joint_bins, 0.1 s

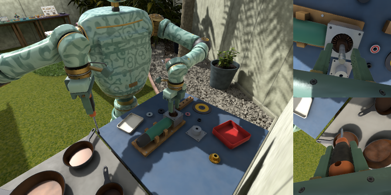R joints 91 65 -69 120 146 -135 -136, 399 -308 271, -1 -3 -100, 88 -47 1, 30. L joints 80 20 -86 98 110 -110 119, 442 48 106, 0 0 -100, -11 99 0, 36. Torso joints 346. Base. Camera 839 -375 585, -67 45 -58, 59 81 -5

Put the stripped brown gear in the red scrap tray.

128 128 128 128 128 128 128 0 126 128 128 127 126 129 127 83 128 128 128 128
